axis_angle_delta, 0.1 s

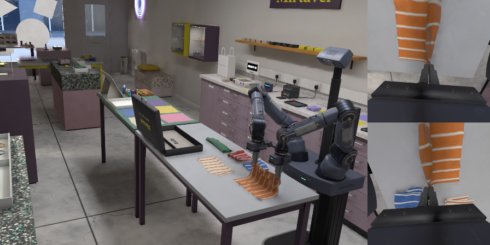R 441 -72 962, 0 0 -100, 100 0 0, 2. L 443 130 962, 1 0 -100, -100 0 -1, 2. Base. Camera 1660 1432 1774, -43 -85 -30, -90 43 4

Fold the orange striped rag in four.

right position: -1.5 0.0 -1.7; rotation: 0.72 0.24 0.65 0.1; gripper: 0.3
left position: -1.5 0.0 -1.7; rotation: -0.38 0.67 0.64 0.1; gripper: 0.0
base: 0.0 0.0 0.0
